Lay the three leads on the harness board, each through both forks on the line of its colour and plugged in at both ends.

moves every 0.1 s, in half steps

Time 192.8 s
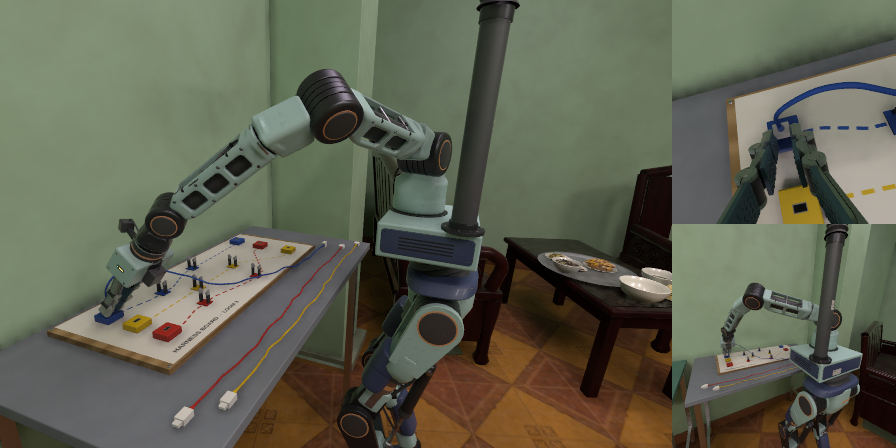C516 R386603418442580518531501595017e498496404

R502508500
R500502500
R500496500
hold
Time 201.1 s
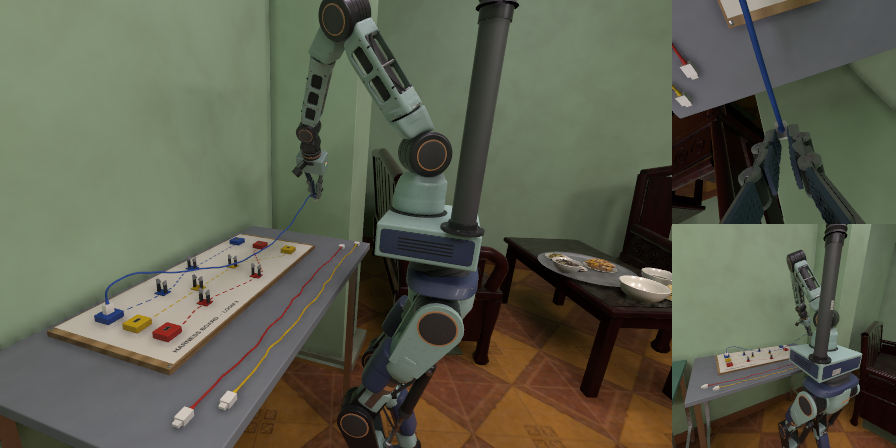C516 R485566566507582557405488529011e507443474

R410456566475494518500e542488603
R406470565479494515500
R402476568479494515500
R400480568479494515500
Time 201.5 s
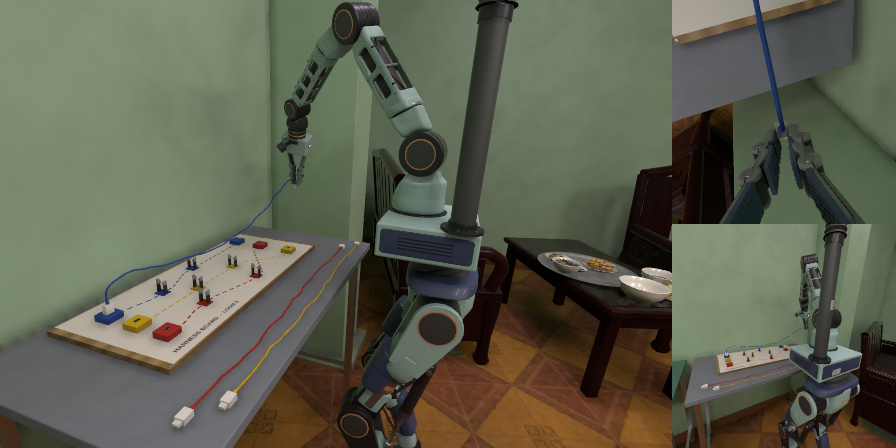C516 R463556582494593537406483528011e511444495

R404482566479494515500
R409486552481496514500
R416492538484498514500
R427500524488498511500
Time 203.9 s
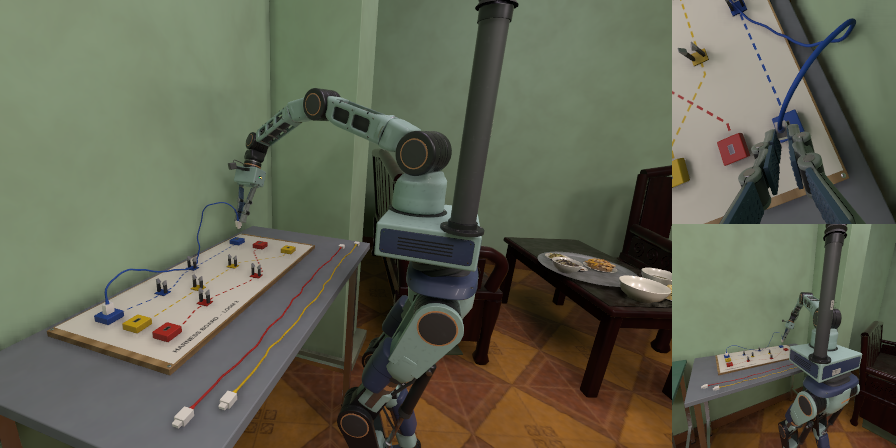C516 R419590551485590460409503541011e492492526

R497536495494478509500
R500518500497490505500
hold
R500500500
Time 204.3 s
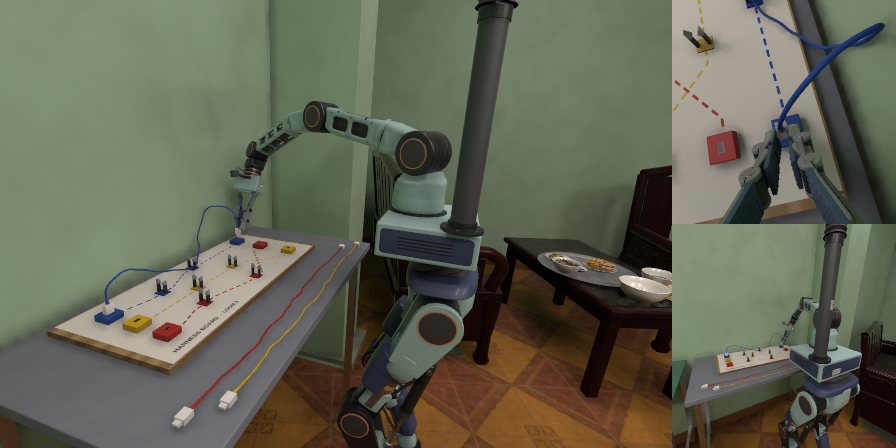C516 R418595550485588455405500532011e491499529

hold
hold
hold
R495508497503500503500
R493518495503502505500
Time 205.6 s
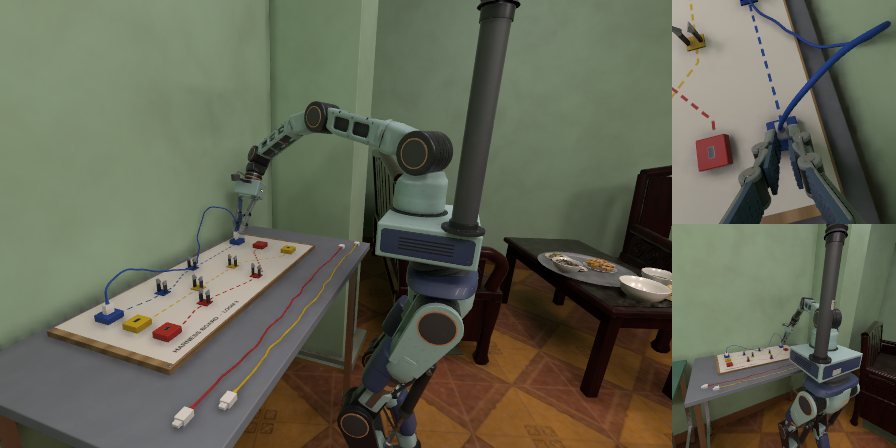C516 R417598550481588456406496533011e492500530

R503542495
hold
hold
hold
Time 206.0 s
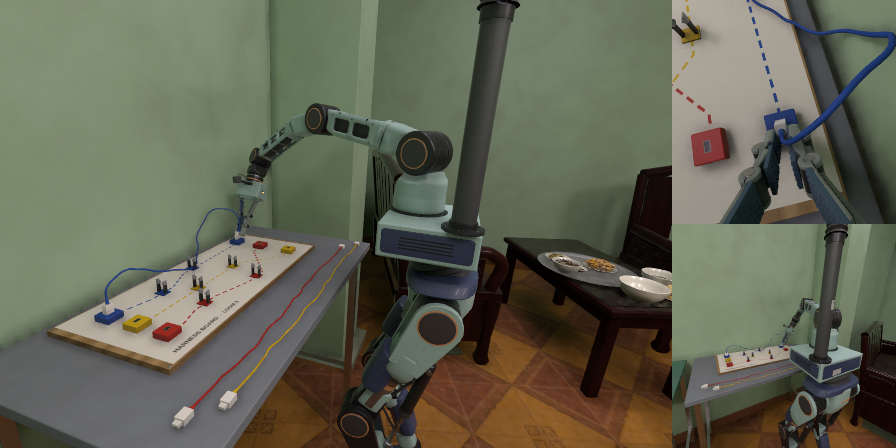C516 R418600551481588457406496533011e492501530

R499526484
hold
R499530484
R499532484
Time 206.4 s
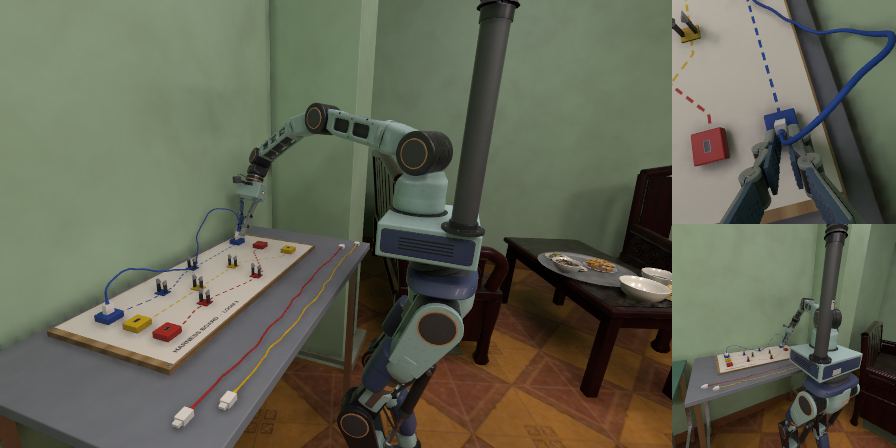C516 R418600551481588457406495533011e492501530

R498532482
R498532482
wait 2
R498532480
R500534480
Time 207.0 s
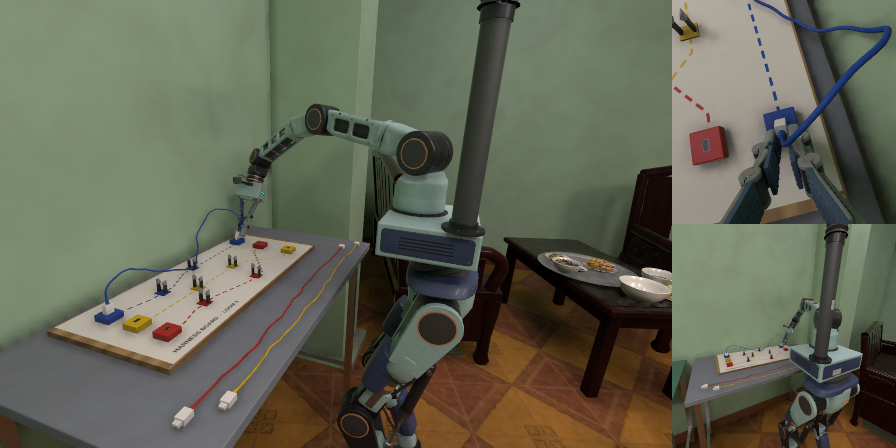C516 R418601551481588457406495533011e492501530

R500536480
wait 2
R500540480
hold
R500542480
R500544480
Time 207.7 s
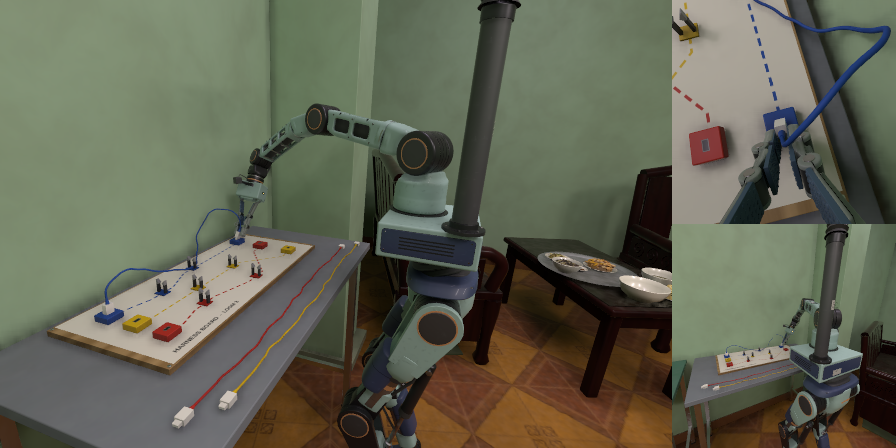C516 R418601551480588457406495533011e492501530

hold
hold
R502546479
R502548479
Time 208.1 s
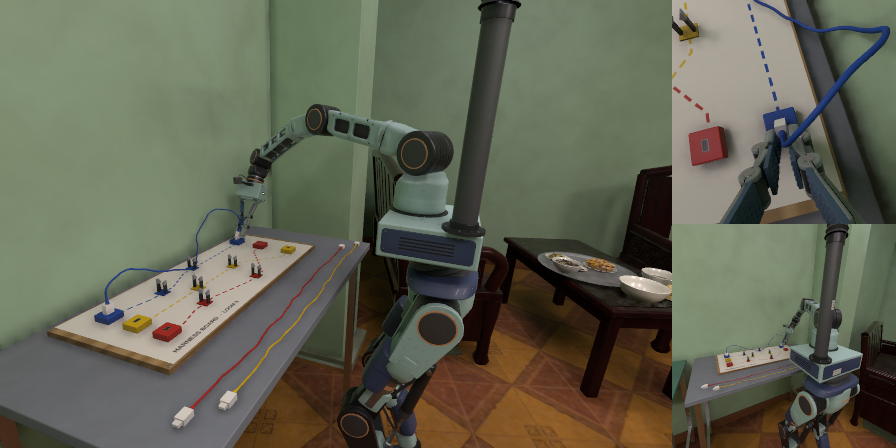C516 R418601551480588457406495533011e492502530

R502550479
R502550479
R502550479
hold
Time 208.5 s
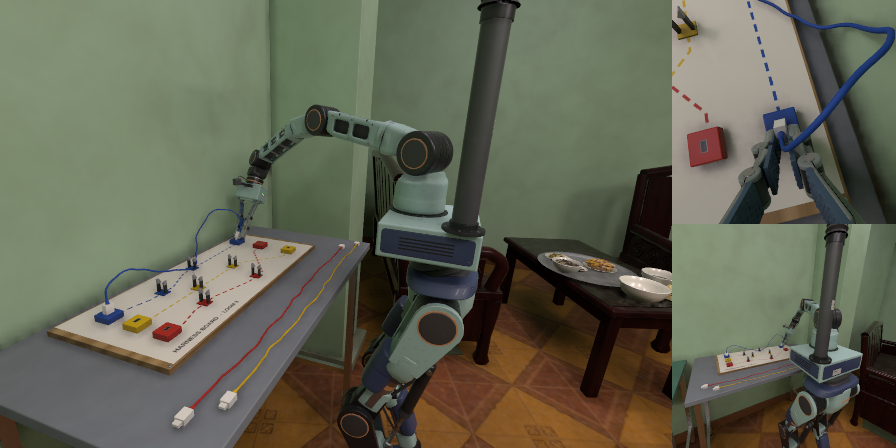C516 R418602551481588457406495533011e492502530

hold
R502546481
R504548481
R504552481
R504554481
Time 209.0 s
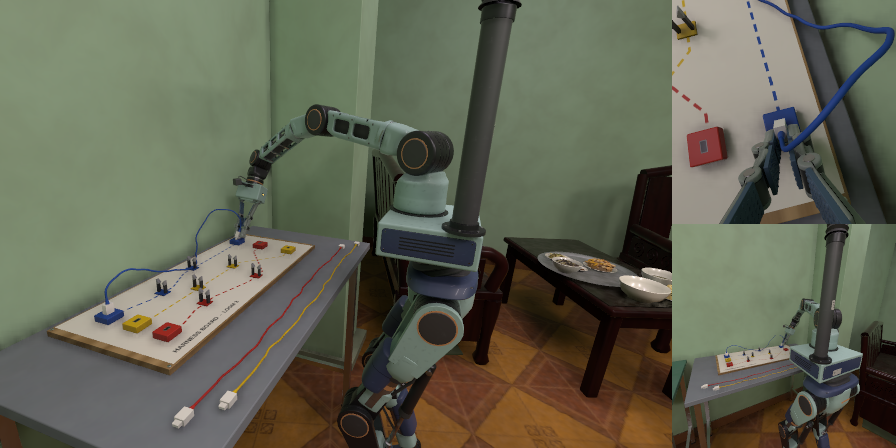C516 R418602551480588457406495533011e492502530

hold
hold
R502538481
R499520484
R497508484
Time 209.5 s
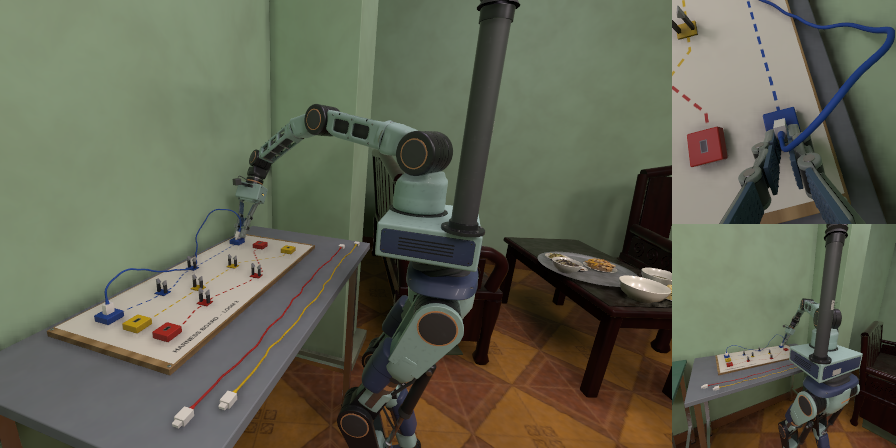C516 R418602551481588457406496533011e492502530

R497498484
R497496484
hold
hold
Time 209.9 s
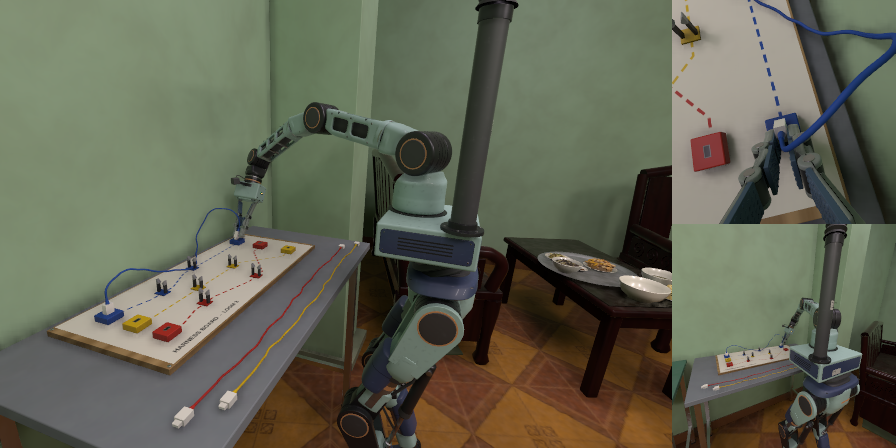C516 R418601549482589457405496532011e492500529

hold
R502516498
R503530495
R505542495
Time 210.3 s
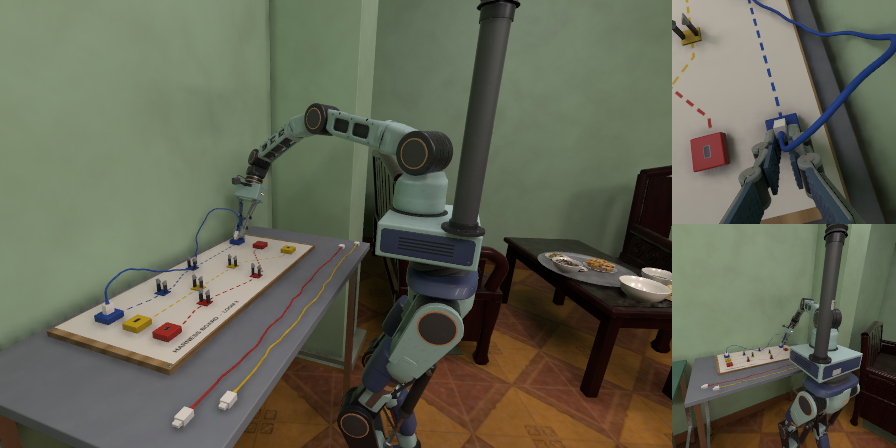C516 R418601549480588456406495533011e492501530

R505550495
R505552495
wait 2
R507552492
R507554492
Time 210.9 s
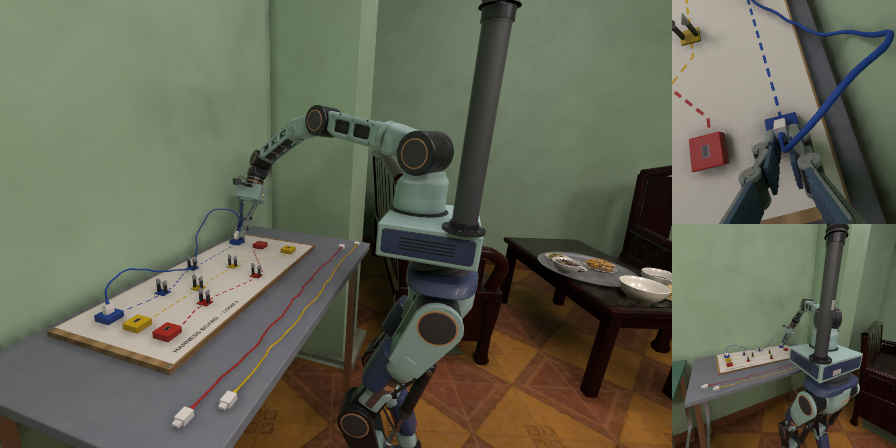C516 R418602550479587455406495533011e492503531

R507556492
R507558492
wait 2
R505540493
R501522494
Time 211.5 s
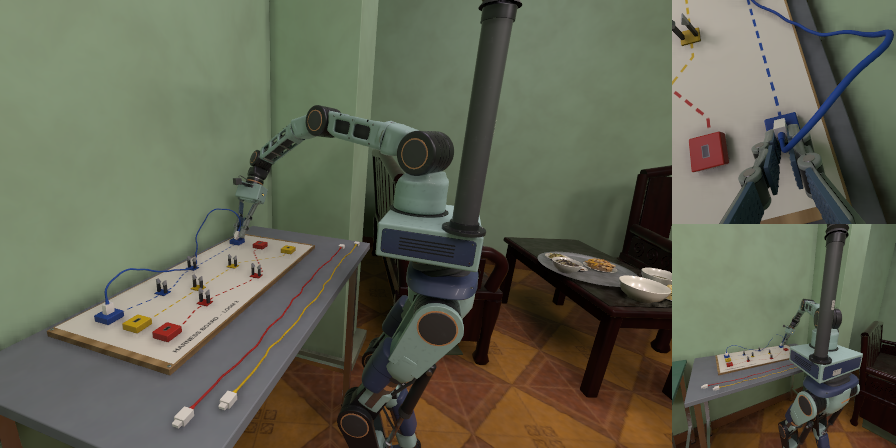C516 R418602550480587455406495533011e492502531

R499508494
R497498495
R497496495
hold
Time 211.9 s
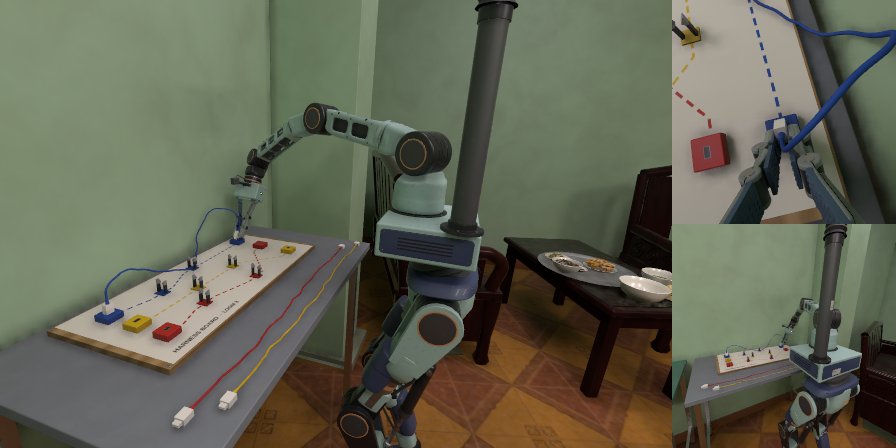C516 R417601549482588457405497532011e491501529

hold
R500500502
hold
hold
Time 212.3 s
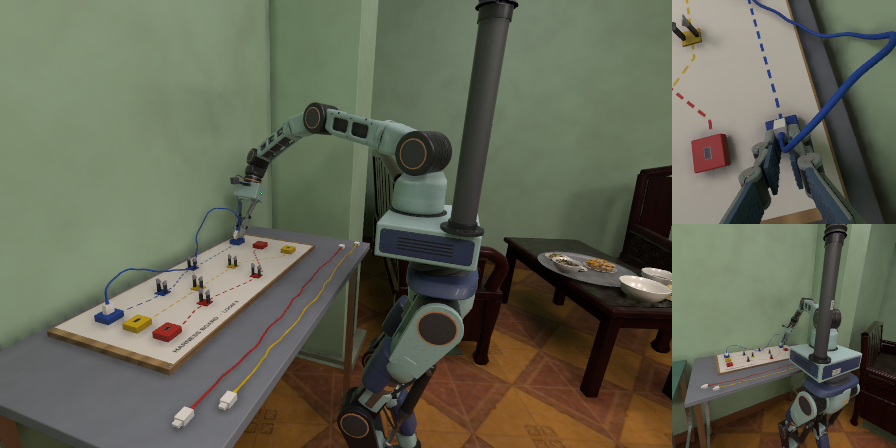C516 R417601549482588457405497532011e492500529

hold
R498502502
hold
R500502500
hold
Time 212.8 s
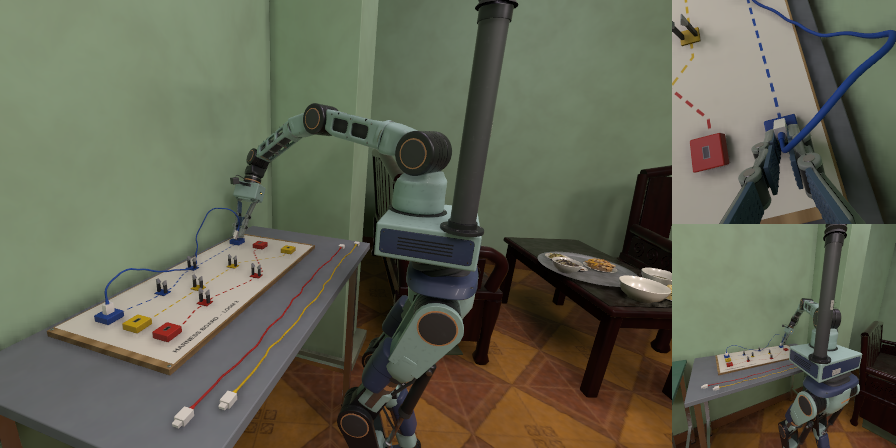C516 R417601549482588457405497532011e491501529

hold
R502518500
R506536499
R507548496
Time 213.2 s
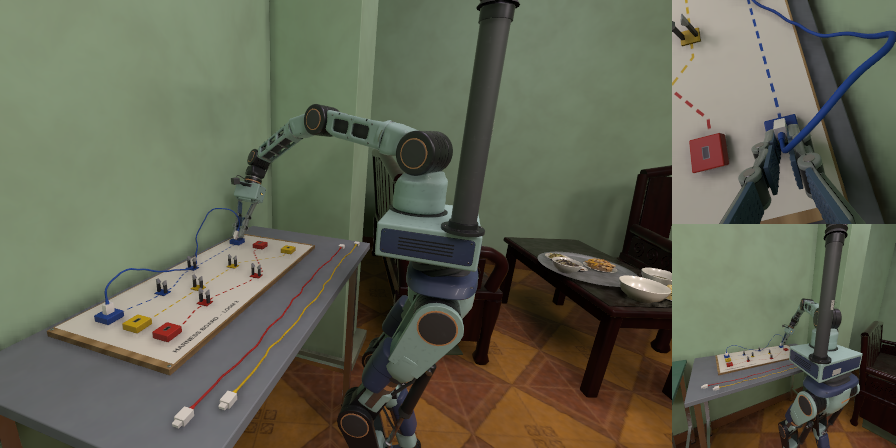C516 R417601549481588456405495532011e492502530

R507558496
R507560494
hold
hold
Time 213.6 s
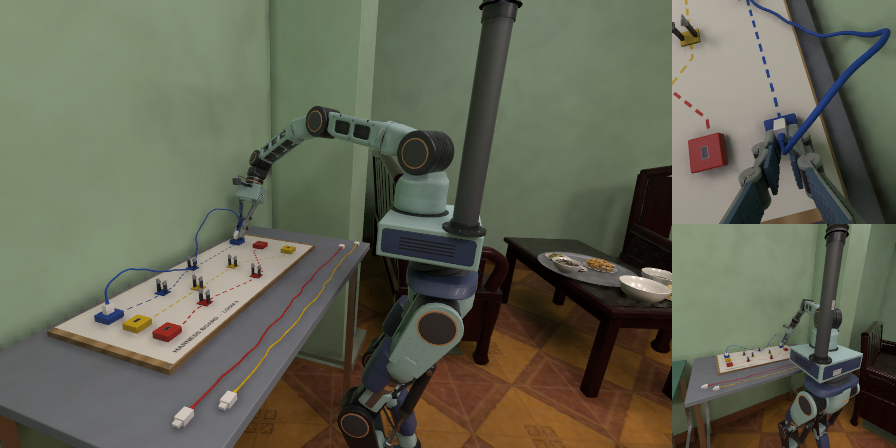C516 R417602549479587455406495533011e492504531

R495508503500500498500
hold
hold
hold
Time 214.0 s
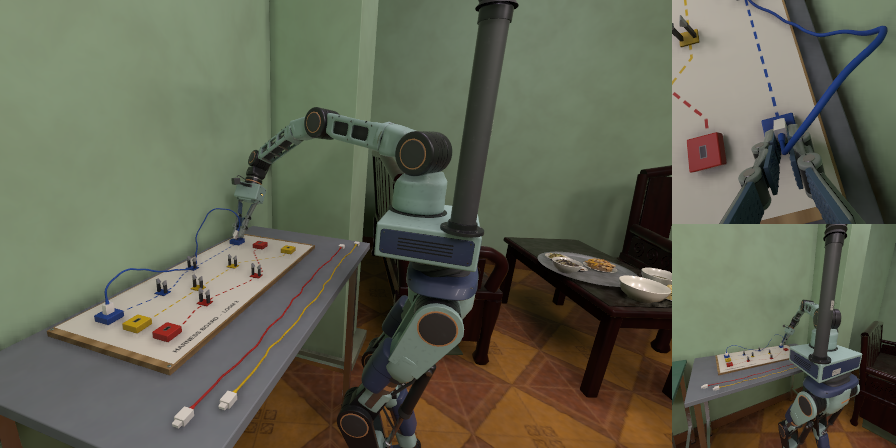C516 R417602550480587455406496533011e492504531

R498502500
hold
hold
R500502500
hold
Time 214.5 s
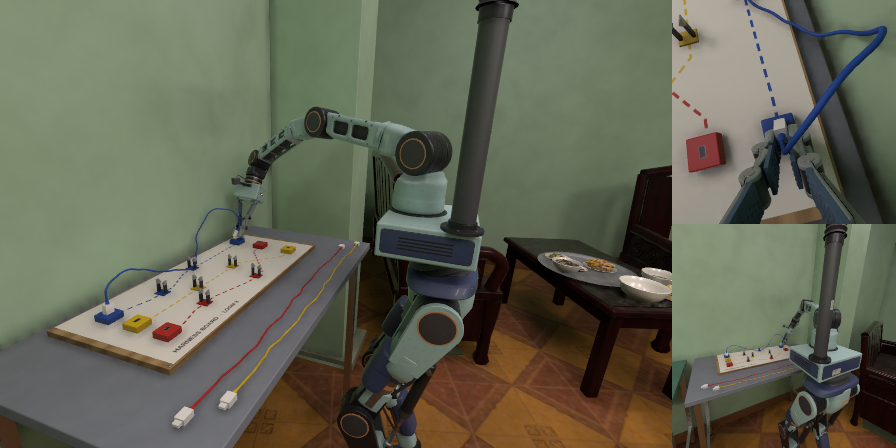C516 R417602550480587455406496533011e492504531

R500502500500500500517
hold
hold
hold
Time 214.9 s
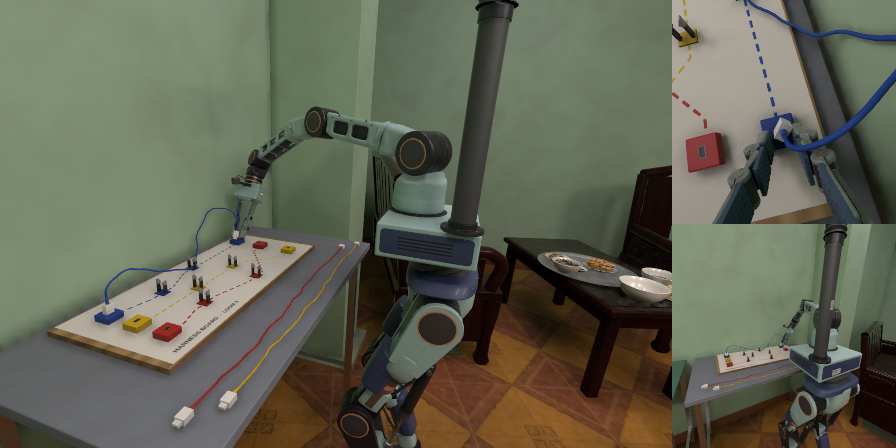C516 R417602550480587455406496533027e492503531

hold
hold
hold
hold
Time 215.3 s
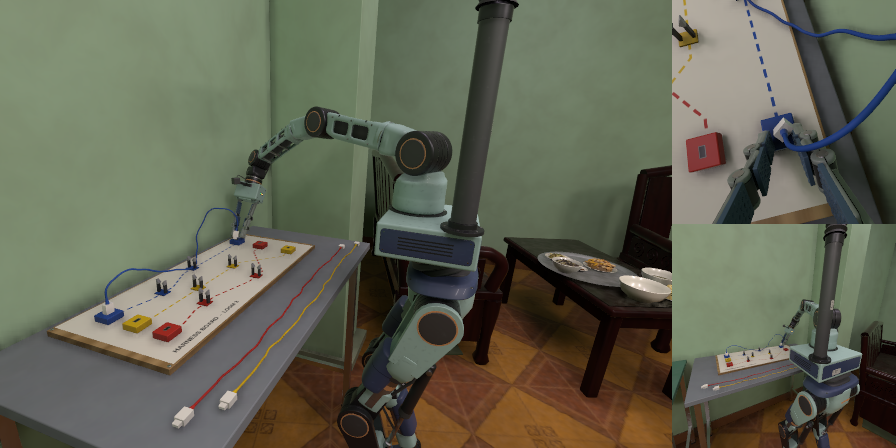C516 R417602550480587455406496533027e492503531

R511510504503498495504
R524510507505500495500
R540480514503510495500
R554444515501522494500
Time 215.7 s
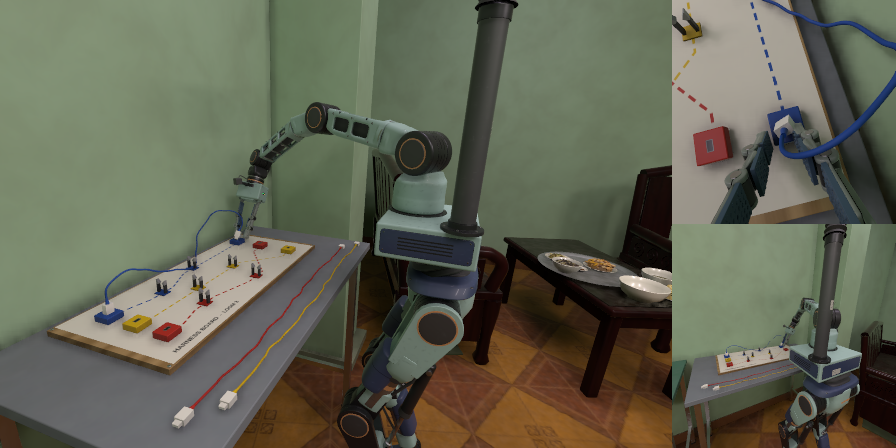C516 R421601551481588457406498535031e494498531

R558424496498534490500
R560430473495546487500
R544452458495550487500
R522466450495552487500
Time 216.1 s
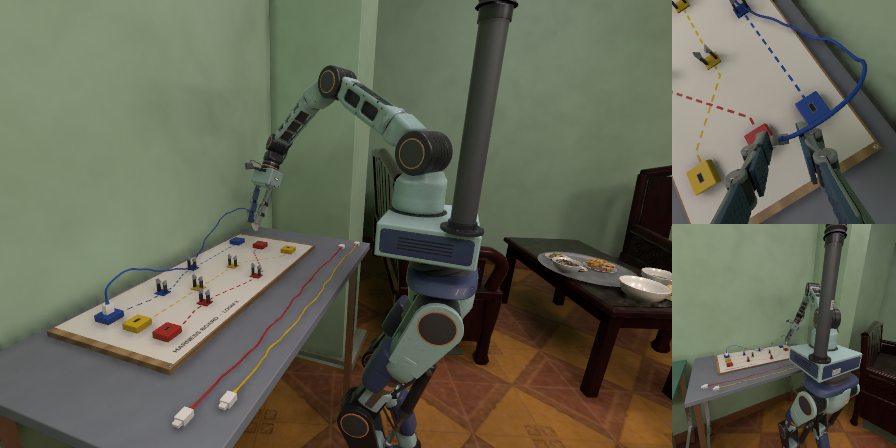C516 R432586547475589462422505563032e503472526

R498478441495550485500
R483486438495550485500
R472492434495550487500
R467496433495550487500
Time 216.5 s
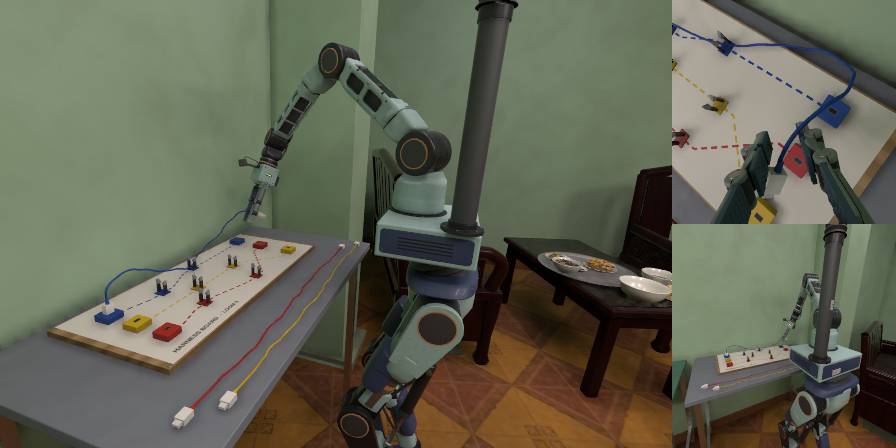C516 R429583534471591469453514587032e502461514

R465496430495550487500e475478430
R465496430495550487500
R465496430495550487500
R463494434496550489500
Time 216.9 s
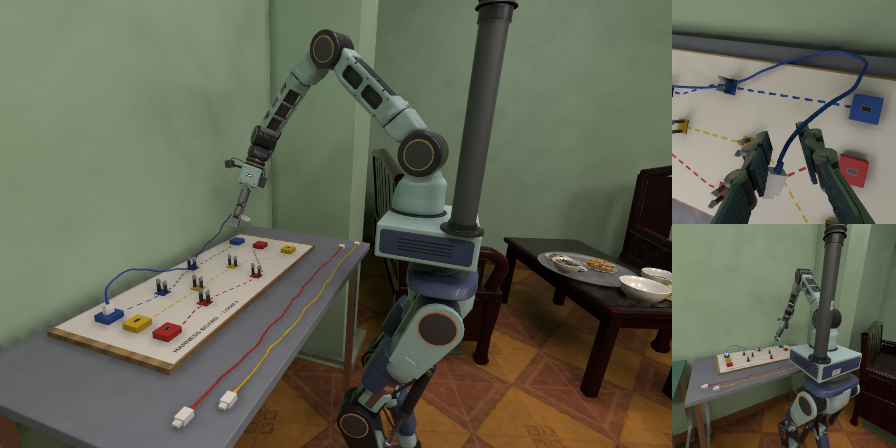C516 R422582519471593477490521597032e497457499

R465496432496552489500
R465496432496552489500
R465496432496552491500
R463496432496552491500
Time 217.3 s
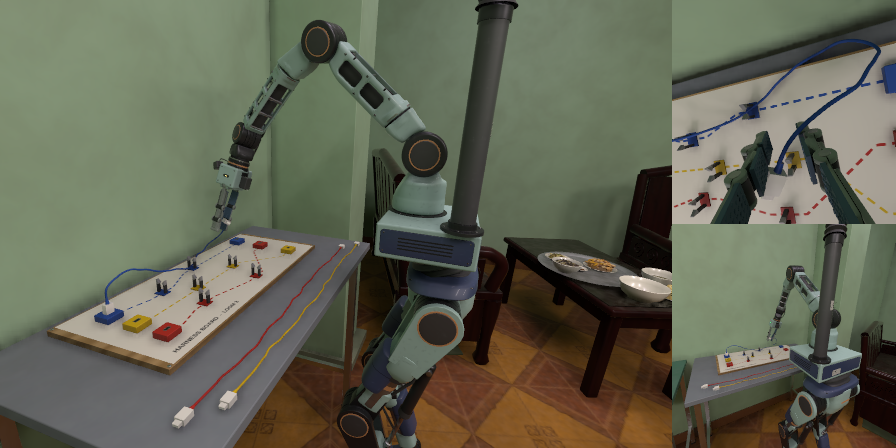C516 R414581504472595486529523593032e493456483

R463496430496552491500
R463496430496552491500
R465496432494552493500
R465496430494554493500
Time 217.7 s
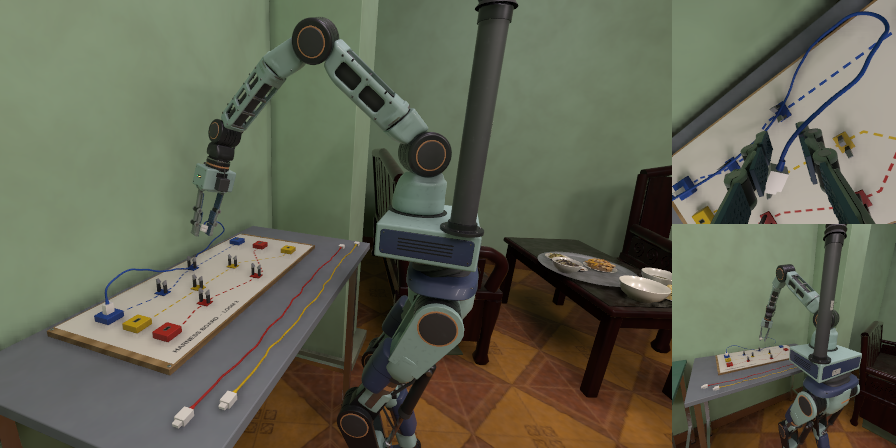C516 R407580488475597493564522574032e489459465

R465496430496554493500
R462498426496554493500
R464500426496552493500e485546421
R466502426494552493500e485552428
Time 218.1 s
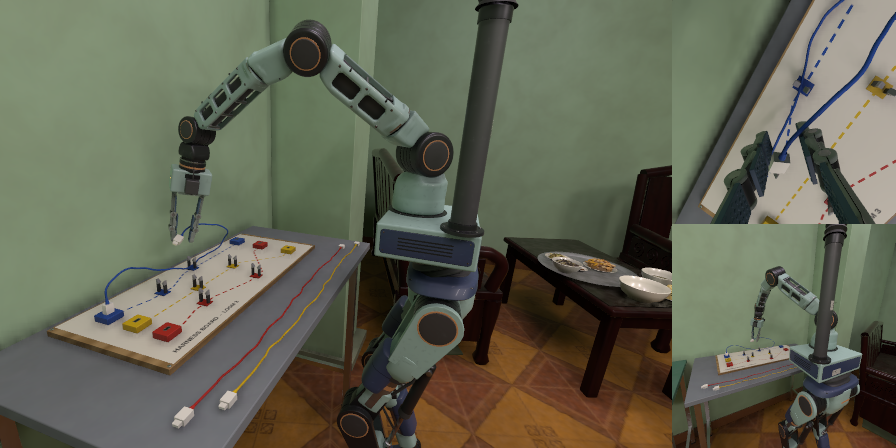C516 R399580473480598500589518542032e485467448

R464506420494552493500e485556438
R466510415496554493500
R466518409496552493500
R467524403495552495500
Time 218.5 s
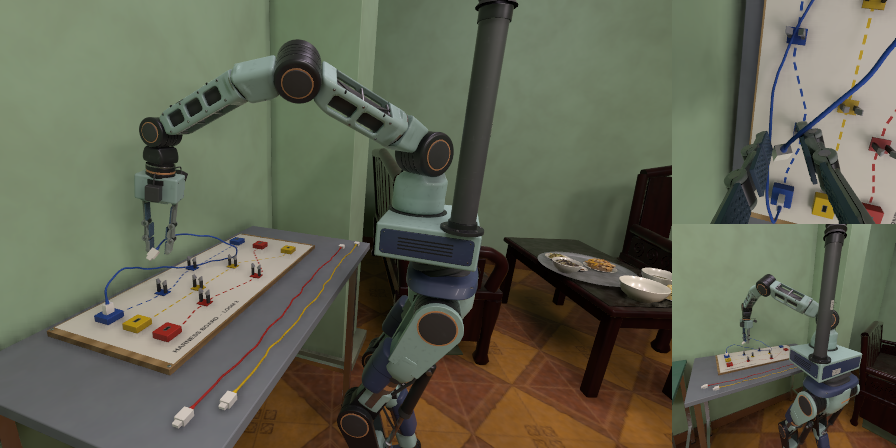C516 R392582454488599504599512504032e482481436

R470528408495546495500
R475526421497538497500
R481522439497530497500
R488514455498522498500
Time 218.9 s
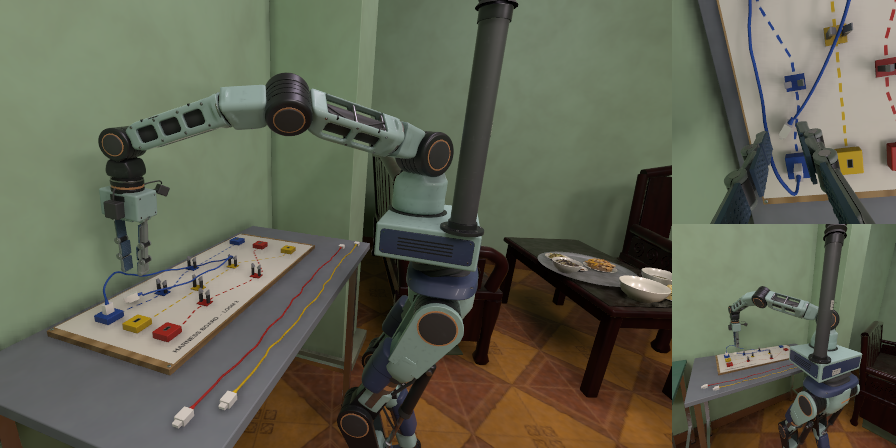C516 R387588437493600506597508475032e477496433

R493506479498512500500
R498502490
R498500498
hold
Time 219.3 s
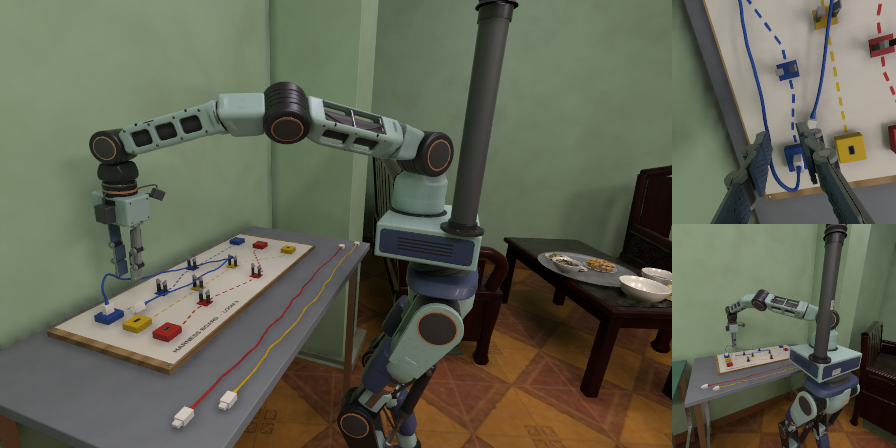C516 R387589434494600506595508470032e477499433

R500500500496500501492
R506502499489504504500
R511502502479506508500
R518504500470510513500
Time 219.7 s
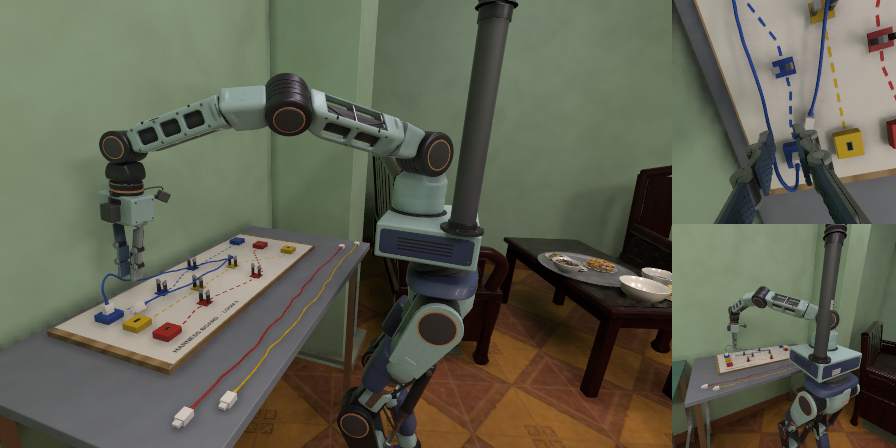C516 R388589434491600497594508467024e478493433

R521506502465514516500
R525508501463516518500e518430529
R524508499461516519500e511440543
R523512501461516517500
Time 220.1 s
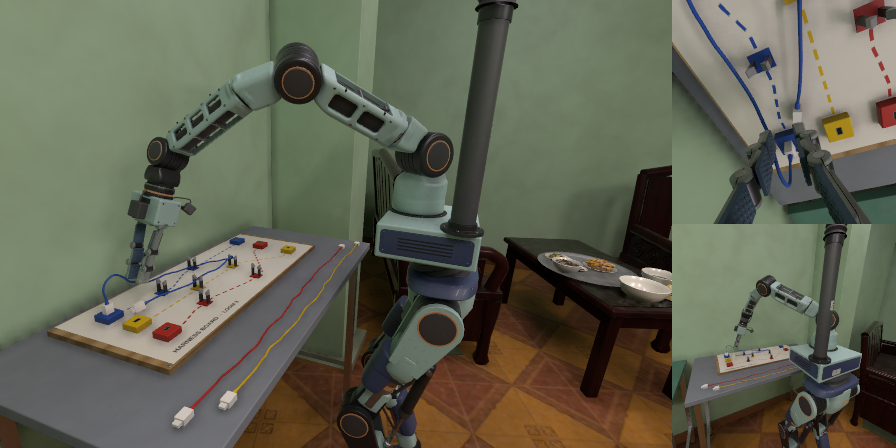C516 R392591434476593472588509454024e482478439

R521514504463514516500
R523518503461514517500
R521518502463514516500
R517518503466512513500
